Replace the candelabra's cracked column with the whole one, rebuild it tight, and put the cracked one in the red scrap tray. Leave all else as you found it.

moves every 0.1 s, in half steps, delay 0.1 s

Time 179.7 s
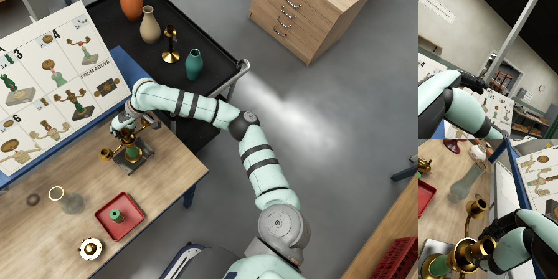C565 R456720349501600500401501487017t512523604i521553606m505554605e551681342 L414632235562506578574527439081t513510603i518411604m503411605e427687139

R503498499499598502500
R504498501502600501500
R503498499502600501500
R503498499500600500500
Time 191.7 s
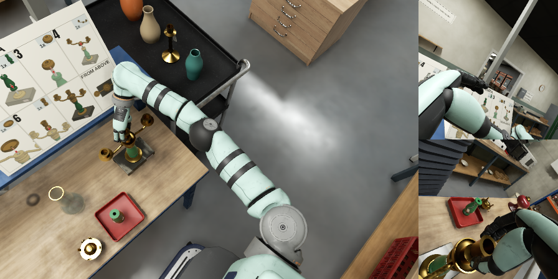C565 R455720349500600500470500405024t513521605i520558605m505557606e518675330 L414632235562506578574527439081t513510603i518411604m503411605e427687138

Rt500500499i500495500m500494500
Ri500499500m500494500
Rt501507498i499498499m500497498
Rt501515496i499495498m500496497
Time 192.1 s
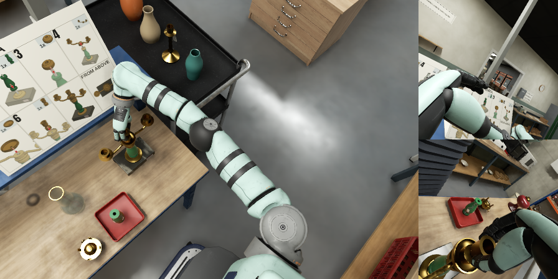C565 R456720349500600500469500405021t512521605i520555606m505554606e518675330 L414632235562506578574527439081t513510603i518411604m503411605e427687138

Rt502518495i499494498m500495496
Rt501515497m500495498
Rm500494498
hold
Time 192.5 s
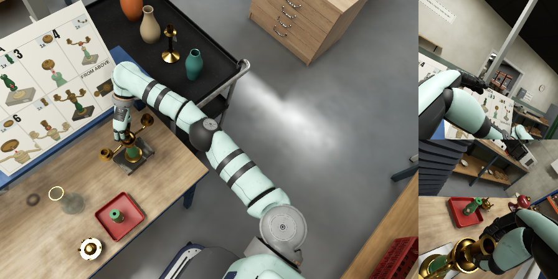C565 R456720349500600500469500405019t512524605i520555605m505555605e518675330 L414632236562506578574527439081t513510603i518411604m503411605e427687138

Rt502514496
Ri499493498
Rt502515495m499493497e491508492
hold
R505498496500506500500t502516495i499492498m500492497
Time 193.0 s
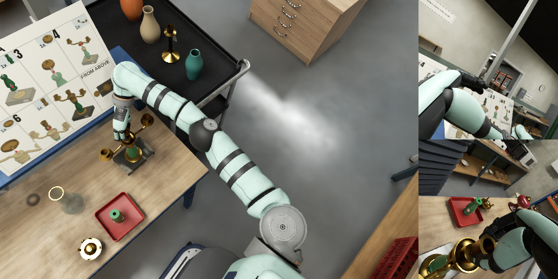C565 R456720349500600500470500405018t512524605i520555605m505554605e518676329 L414632235562506578574527439081t513510603i518411604m503411605e427687138

R505496496500520500500t502517495m500492497
R504496498500542500500
R504496498500572500500t503518494
R506496499500596500500i498492498
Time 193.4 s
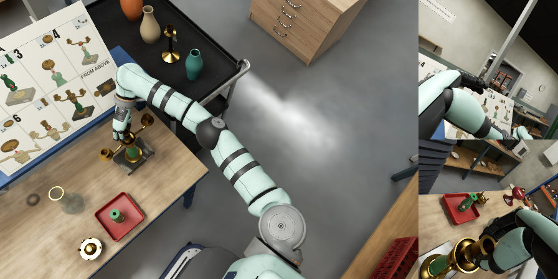C565 R456720349501600500454500411018t512524604i520555605m505554605e525680334 L414632235562506578574527439081t513510603i518411604m503411605e427687138

R506496499499604502500
R504496498499606502500
R504496498499606502500
R504498498501606503500e541486510
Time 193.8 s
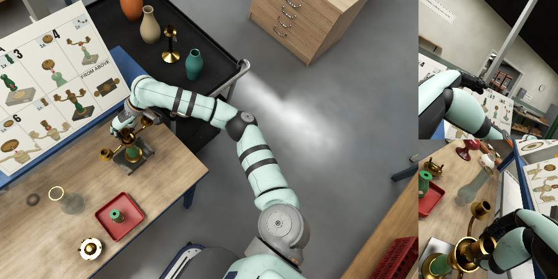C565 R456720349502600501406502467018t512525604i520556605m505555605e546683341 L414632235562506578574527439081t513510603i518411604m503411605e427687138

R504498498501604503500
R504498498499604502500
R501498498499606502500
R501498498500606500500
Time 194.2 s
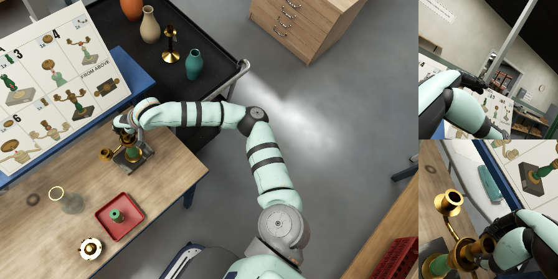C565 R456720349501600500410501544018t512525604i520556606m505555605e551679343 L414632235562506578574527439081t513510603i518411604m503411605e427687138

R503498499501606498500
R503498499501606498500
R501498498501608498500t503516495i499490497m500491496
R503498499501600498500e412464466
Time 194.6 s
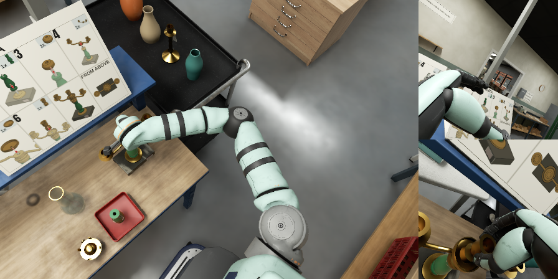C565 R456720349500600499469501595018t512525604i520556606m505555605e538676340 L414632235562506578574527439081t513510603i518411604m503411605e427687138

R503496499503574499500
R503496499503556499500
R503496499501548498500
R502500497499546497500e453458469
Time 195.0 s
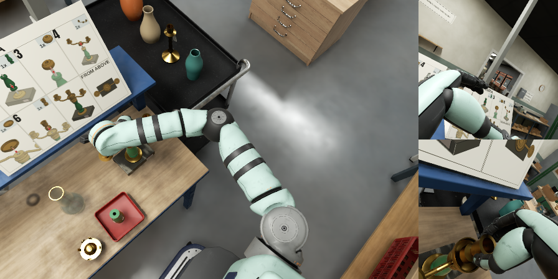C565 R456720349499600500532500595018t512524604i520555605m505554605e522669333 L414632235562506578574527439081t513510603i518411604m503411605e427687138

R502502497499548497500e441410452
R504500498498556499500e427400429 Le499500502
R502494501500548500500e438438433
R501492503502524501500
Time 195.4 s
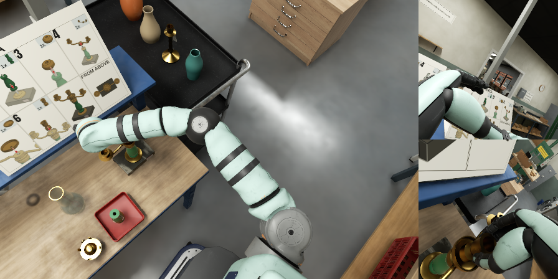C565 R456721349501600499561500579017t513525604i521556605m505553604e512654324 L414632235562506578574527439081t513510603i518411604m503411605e427687138

hold
hold
R503494502
R502494501500498500500t502509498i499495499m500496499
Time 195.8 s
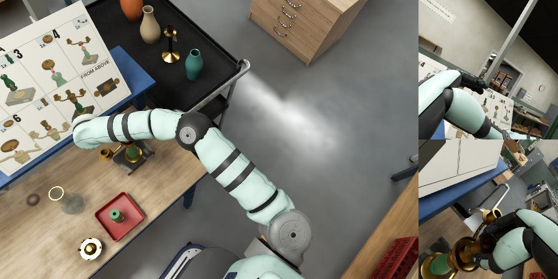C565 R456720349500600500569500572017t512525604i520555605m505554605e509651320 L414632235562506578574527439081t513510603i518411604m503411605e427687138

R502494501500496500500t500501500i500501500m500501500
R502494501500482500500t500499500i500501500m500501500
R503496502502462501500t500499500i500502500m500502500
R503496502502438501500t500498500i500502500m500502500
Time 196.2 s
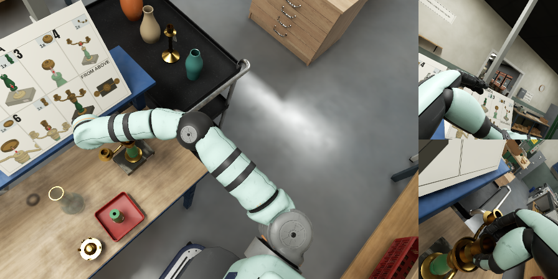C565 R456720349500600500562500579021t512523605i521557606m505556605e512649322 L414632235562506578574527439081t513510603i518411604m503411605e427687138

R504496501500416500500t500498500i500503500m500503500
R504496501500402500500t500494500i500504500m500505500
R504498501499398502500
R504498501499398502500e585508546
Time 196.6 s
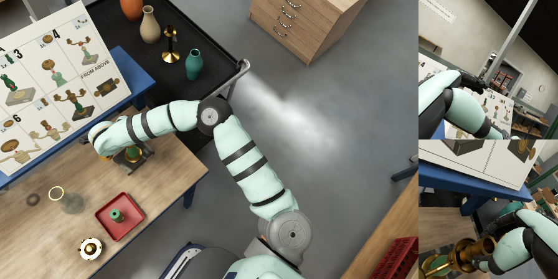C565 R456720349501600501511499599026t512521605i521560606m505559605e523647330 L414632235562506578574527439081t513510603i518411604m503411605e427687138

R504498501499398502500t500499500
R503496499499396502500
R503496502499398502500
R503498502499400502500
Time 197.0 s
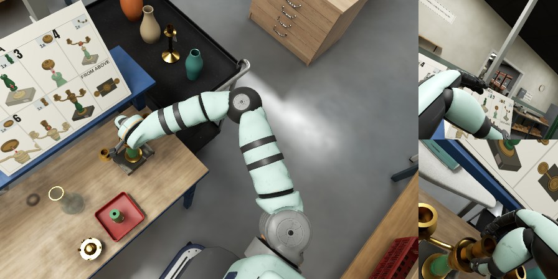C565 R456720349501600500431500572032t512517605i520562606m505562605e544652340 L414632235562506578574527439081t513510603i518411604m503411605e427687138

R503498502499404502500
R503496502499406502500
R501496503499404502500e506560509
R501498503499402502500
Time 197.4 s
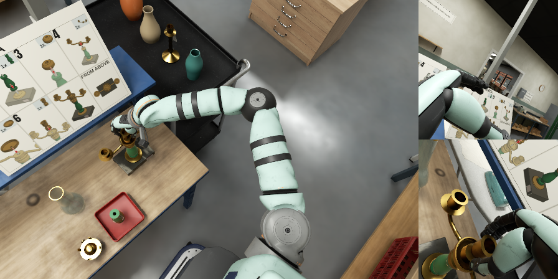C565 R456720349501600501400501507032t512517605i520562606m505562605e550660343 L414632235562506578574527439081t513510603i518411604m503411605e427687138

R503500499497400501500
R503498499497398501500
R501496498497398501500e410552470
R501496496497402501500e389546454
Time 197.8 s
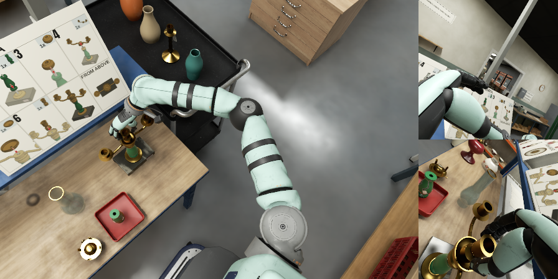C565 R456720350500600501423501436032t512517605i520562606m505562605e537672340 L414632236562507578574527439081t513510603i518411604m503411605e427687138

R502500494500416500500e386530445
R503502495501438498500
R505500496499468497500
hold
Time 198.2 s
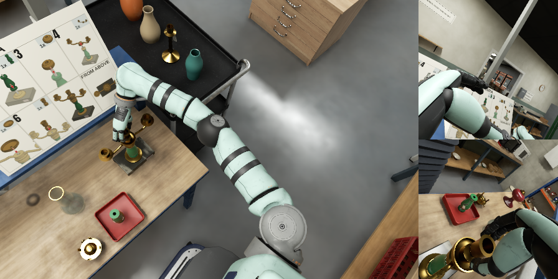C565 R455720350499600500465499406032t512517605i520562606m505562605e521675332 L414632235562506578574527439081t513510603i518411604m503411605e427687138

hold
R507498497501500498500
hold
R504498498
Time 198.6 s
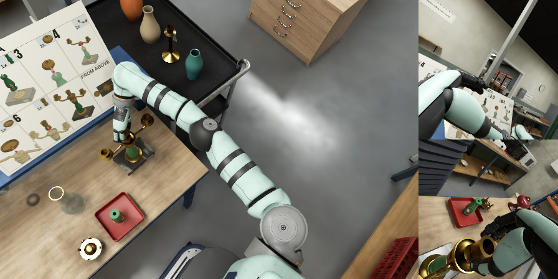C565 R456720349500600500470500405032t512517605i520562606m505562605e518675330 L414632235562506578574527439081t513510603i518411604m503411605e427687138

Rt500505500i500495500m500496500
Rt500506500i499494500m500495500
Ri499494500m500495500
Ri500494500m500495500
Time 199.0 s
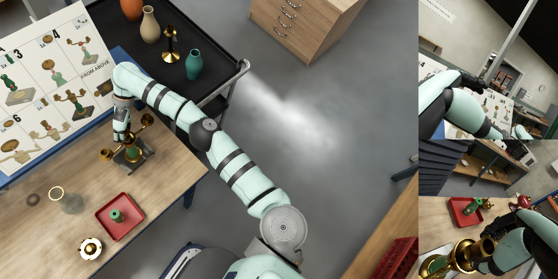C565 R456720349500600500470500405026t512520605i520559606m505559605e518675329 L414632235562506578574527439081t513510603i518411604m503411605e427687138

Rt501500500i500494500m500495500
Ri500498500m500495500
Rt501506499i499497499m500498499
Rt501514497i499494498m500496498
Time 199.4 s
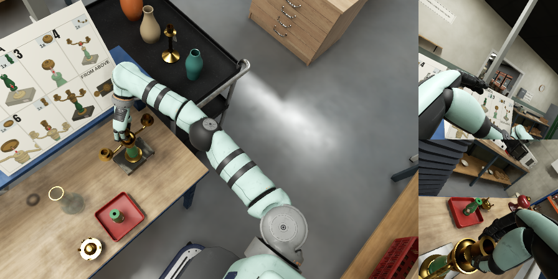C565 R456720349500600500470500405021t513520605i520554606m505554606e518675329 L414632235562506578574527439081t513510603i518411604m503411605e427687138

Rt502520494i499491497m500494497
Rt501519494m500493497
Rt501519494i499490497m499491497
Rm499491496e494508494
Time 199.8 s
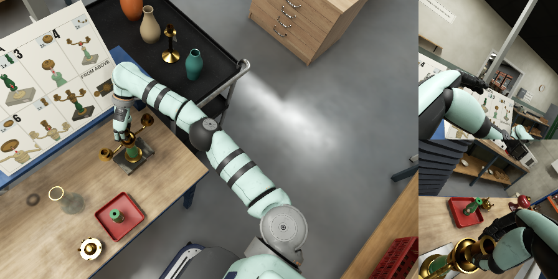C565 R456720349500600500470500405018t513523604i520554606m506555605e518675329 L414632235562506578574527439081t513510603i518411604m503411605e427687138

hold
hold
hold
hold
R504496498500504500500
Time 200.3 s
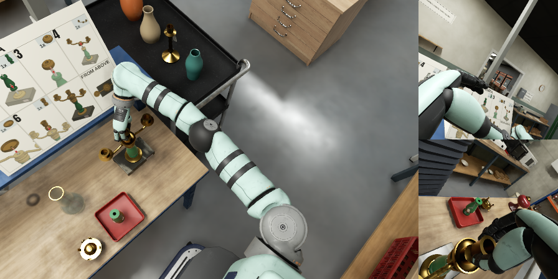C565 R456720349500600500469500405018t513523605i521553606m505554605e518676329 L414632235562506578574527439081t513510603i518411604m503411605e427687138

R504496498500520500500e530522517
R504496498500544500500
R504496501500574500500
R504496501500594500500
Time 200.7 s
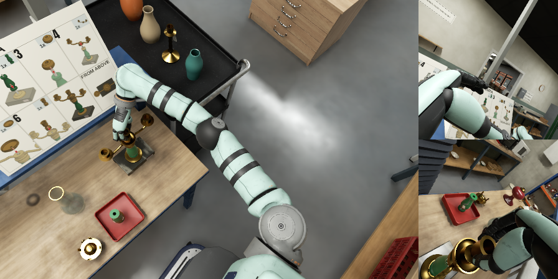C565 R456720349501600500447501415018t512523605i521553606m505554605e531682336 L414632235562506578574527439081t513510603i518411604m503411605e427687138

R504496501501602503500
R504496501501606503500
R504498501499606502500
R504498501499606502500
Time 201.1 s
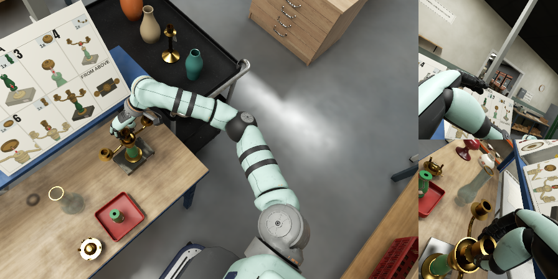C565 R456720349501600501406502467017t511524604i521553606m505555605e547683341 L414632235562506578574527439081t513510603i518411604m503411605e427687138

R503498499499604502500
R503498499499604502500
R504498501502606501500t505517495i497490497
R504498501502606501500
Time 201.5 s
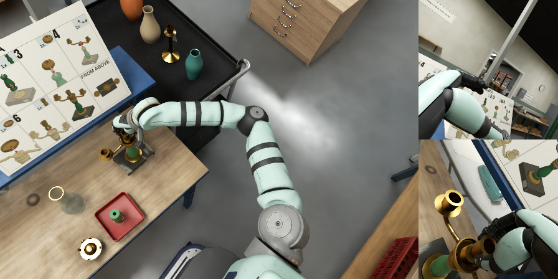C565 R456720349501600499410501544017t510524604i521553606m505555605e551678343 L414632235562506578574527439081t513510603i518411604m503411605e427687138

R504498501501606498500
R503498499501606498500
R503498499501606498500
R504498501501600498500e415470466
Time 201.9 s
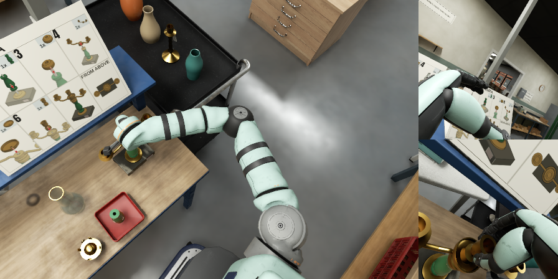C565 R456720349499600499468501595017t512524604i521554606m505555605e538675340 L414632235562506578574527439081t513510603i518411604m503411605e427687138

R504496501502578497500i497488496
R504496501502556497500
R506498499501546498500
R505500496498544499500e454458472
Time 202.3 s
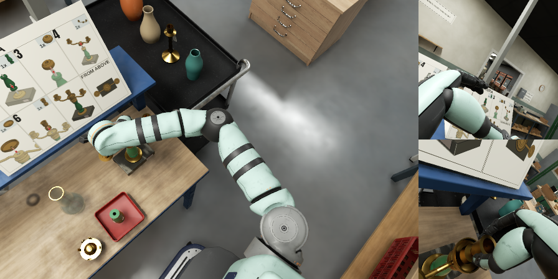C565 R456720349500600500532500595017t513524604i520554606m505554605e522669333 L414632235562506578574527439081t513510603i518411604m503411605e427687138

R503502495499548497500e439410451
R505500496499556497500e426402428 Le499502502
R502494501502548501500e441436433
R501494503501524503500t500517494m501493498
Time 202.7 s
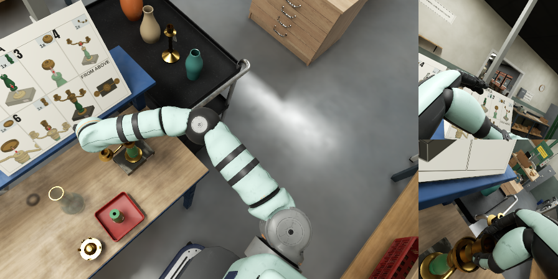C565 R456720349501600500565500576017t514524604i520554606m505553604e510651321 L414632235562506578574527439081t513510603i518411604m503411605e427687138

hold
hold
hold
hold
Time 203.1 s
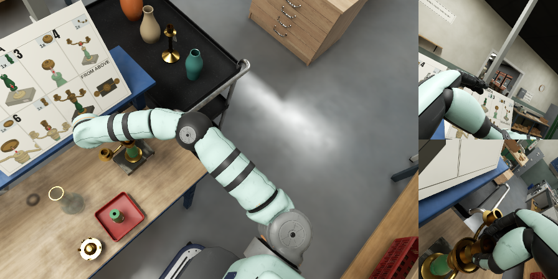C565 R456720349500600500569500572018t513524604i520554606m506554605e509651320 L414632235562506578574527439081t513510603i518411604m503411605e427687138

hold
R503494499
hold
hold
R503496499500496500500t500513496i499491497m500495498
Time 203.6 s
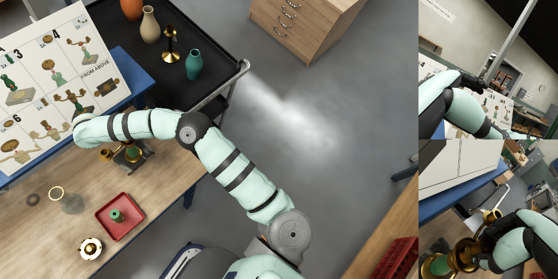C565 R456720349500600500569500572018t513524604i520554606m506554605e509651320 L414632235562506578574527439081t513510603i518411604m503411605e427687138

R503496499500490500500t500505499i500497499m500498499
R503494499502474501500t500499500i500501500m500501500
R503496499500452500500t500499500i499501500m500501500
R503496502500426500500t500498500i499502500m500502500
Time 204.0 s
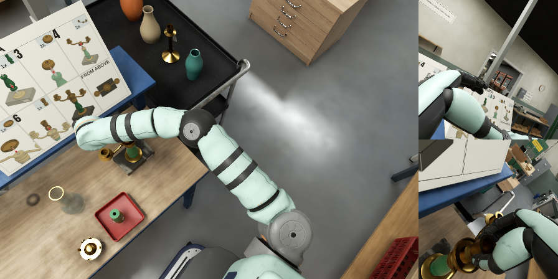C565 R456720349500600500553500585021t513522605i521556606m506556605e513649323 L414632235562506578574527439081t513510603i518411604m503411605e427687138

R503496502500408500500t500498500i499502500m500502500
R503498499499400502500t500495500i500507500m500505500
R504498501499398502500t499494500m500505500
R504498501499398502500t499497500i500504499
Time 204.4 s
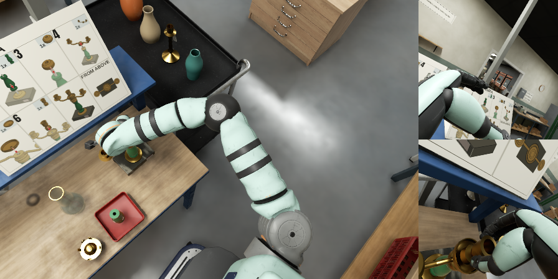C565 R455720349501600500482500598030t513518605i520561606m506560605e529648334 L414632235562506578574527439081t513510603i518411604m503411605e427687138

R504498501499398502500e581516536
R504498501499398502500
R504498501499398502500
R504498501499400502500
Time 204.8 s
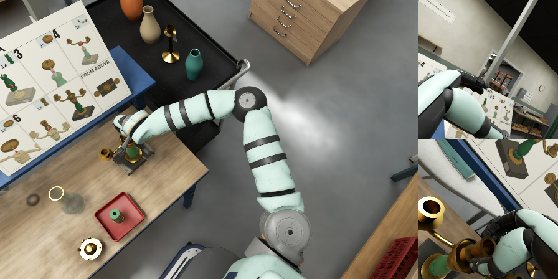C565 R456720349501600500424501565033t513517605i520562605m506562605e542651340 L414632235562506578574527439081t513510603i518411604m503411605e427687138

R503498502499406502500i500499500
R502498504499406502500e517564511
R501498503499404502500
R503500502497402501500
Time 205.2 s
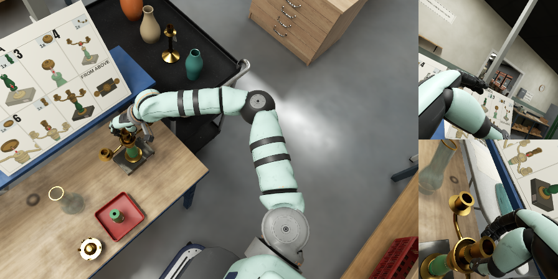C565 R456720349501600501400501498032t513517605i520561605m506562605e550659343 L414632235562506578574527439081t513510603i518411604m503411605e427687138

R503500499497400501500
R501500498497398501500
R499498497497398501500e395544460
R501496496500408500500e384534448
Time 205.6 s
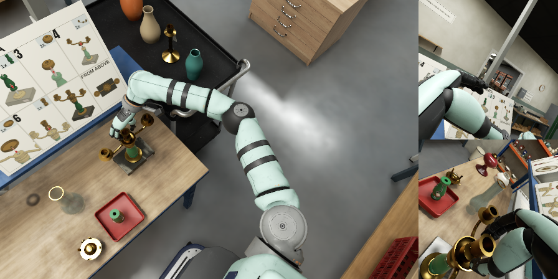C565 R456720350500600501430500429032t513517605i520561605m506562605e540671341 L414632236562507578574527439081t513510603i518411604m503411605e427687138

R503500495501426498500
R504502493499454497500
R506500494499482497500
hold
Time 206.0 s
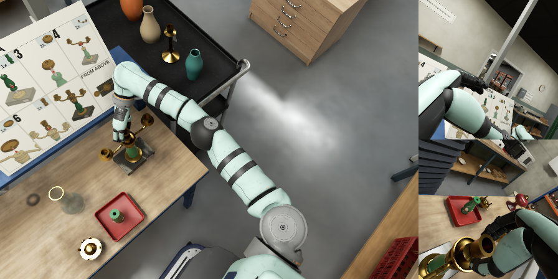C565 R455720349499600499469499405032t513517605i520561605m506562605e519674330 L414632235562506578574527439081t513510603i518411604m503411605e427686138

hold
R506498499501500498500
hold
Rt500504500i500497500m500496500
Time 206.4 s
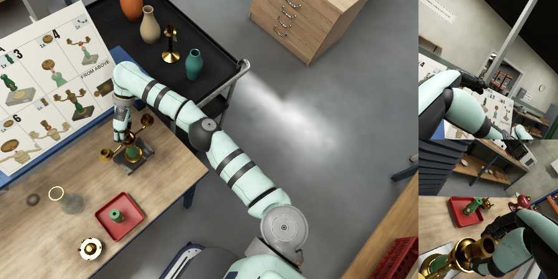C565 R456720350500600500469500405032t513517605i520561605m506562605e517674329 L414632235562506578574527439081t513510603i518411604m503411605e427687138

Rt500505500i500496500m500495500e495508497
Rt500505500i500496500m500495500
Rt500505500i500496500m500495500
Rt500505500i500496500m500495500
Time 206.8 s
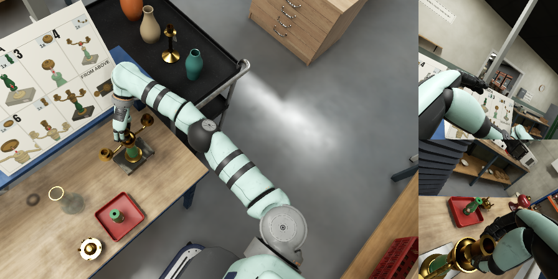C565 R455720350500600500469500405022t513522605i520557605m506556605e517675329 L414632235562506578574527439081t513510603i518411604m503411605e427687138

Rt500502500i500498500m500495500
Rt500505499m500498499
Rt501511496i499495498m499495497
Rt502518494i499492498m499492496
hold
Ri499492498m500491497
hold
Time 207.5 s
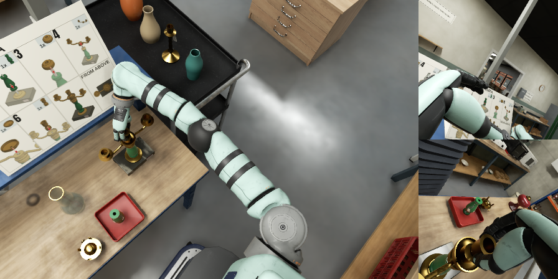C565 R455720350500600500469500405018t512524604i520556605m505554605e517675329 L414632235562506578574527439081t513510603i518411604m503411605e427687138

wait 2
Re494506494
hold
R505496496500504500500
R504496498500520500500
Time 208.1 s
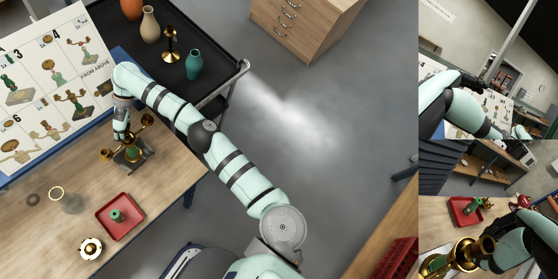C565 R455720350500600500469500405018t512524604i520555605m505554605e517676329 L414632235562506578574527439081t513510603i518411604m503411605e427687138

R506496499500544500500
R506496499500574500500
R506496499499596502500e609536542
R506496499501602503500
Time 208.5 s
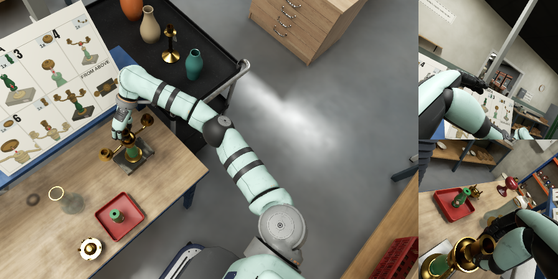C565 R455720350501600500440501420018t512524604i520555605m505554605e531681336 L414632235562506578574527439081t513510603i518411604m503411605e427687138

R506496499501604503500
R504496498499606502500
R504496498499606502500
R502496497499604502500
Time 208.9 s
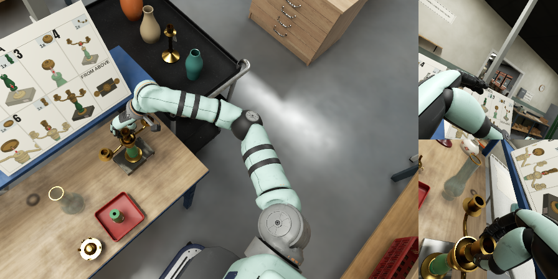C565 R456720349501600500400501496018t512524604i520555605m505554605e552680343 L414632235562506578574527439081t513510603i518411604m503411605e427687138

R502498497499604502500
R501498498500606500500
R501496498500606500500
R501496498502606501500
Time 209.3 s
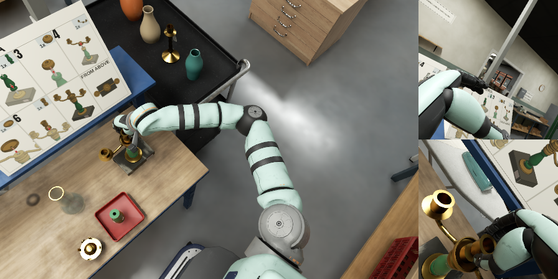C565 R456720349500600499427501569018t512524604i520555605m505554605e546677342 L414632236562506578574527439081t513510603i518411604m503411605e427687138

R501498498501606498500
R501498498501606498500
R500496500502598497500e410470465
R500496500502576497500
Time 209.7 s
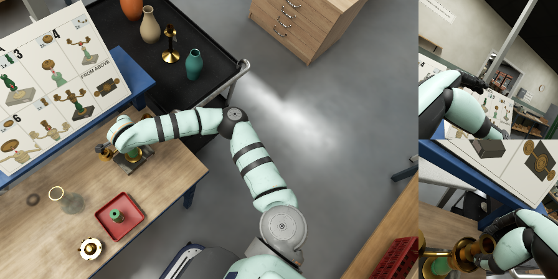C565 R456720349499600499497501600018t512524604i520555605m505554605e529672337 L414632235562506578574527439081t513510603i518411604m503411605e427687138

R502496501501556498500t504517495i499492498
R502496501501548498500
R501498498501546498500e455460470
R502500497499548497500e441416455
